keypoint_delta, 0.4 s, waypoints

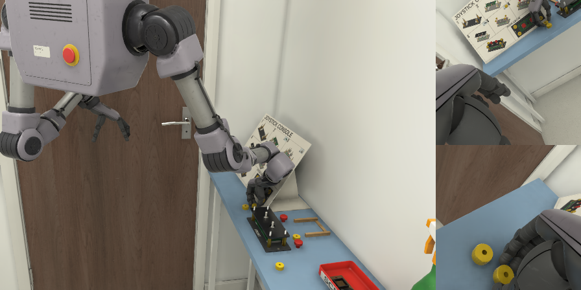R 179 668 1228, 0 100 0, -46 0 89, 23, tips 15 28 124, 22 65 125, 5 66 125, -11 40 66, -27 38 59. L -373 465 1306, 0 100 0, -94 0 -34, 96, tips 15 12 123, 26 -105 124, 5 -106 125, -16 -106 122, -40 -102 103. Base. Camera 1484, 2 34 94, 100 -6 0

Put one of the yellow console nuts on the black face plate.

R500500500492500516508500484t500507498i500494499m500495499r500500499l500499499 B500500500
